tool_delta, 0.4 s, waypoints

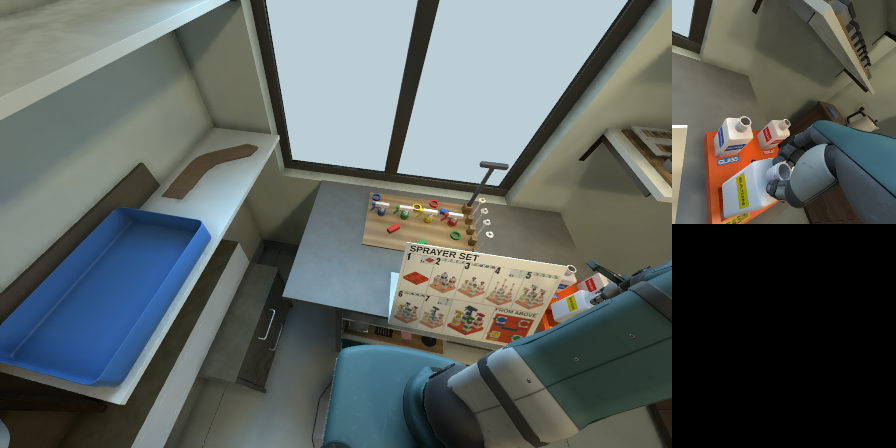R 705 648 252, 0 100 0, 92 0 40, 18, tips 15 30 124, 24 62 125, 6 63 125. Base. Camera 855, 0 79 61, 100 0 0

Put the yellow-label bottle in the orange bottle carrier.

R500500511499500500485t501516495i499493498m500492497
